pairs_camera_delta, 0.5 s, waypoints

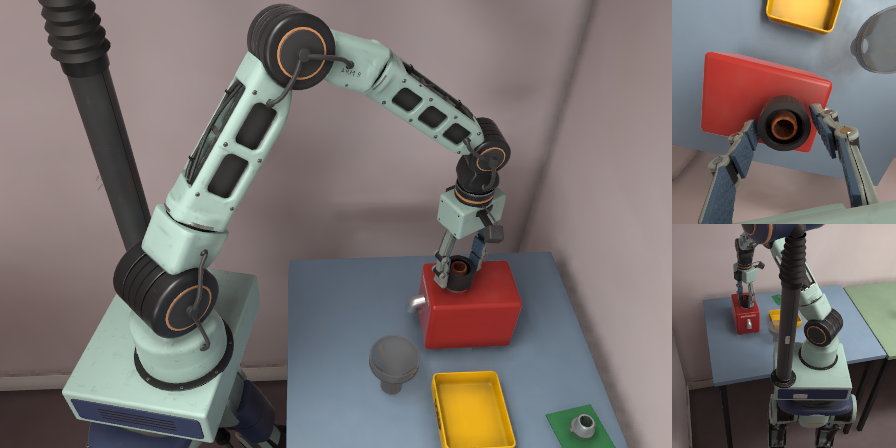R 226 81 1159, 0 71 70, -85 37 -37, 68. Base. Camera 1049, 0 -72 -70

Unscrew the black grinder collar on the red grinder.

position x=+0 y=+1 z=+2 rotation rx=+0.2 ry=+43.6 rz=+43.1 | base forward=+0 left=+0 turn_left=+0.0
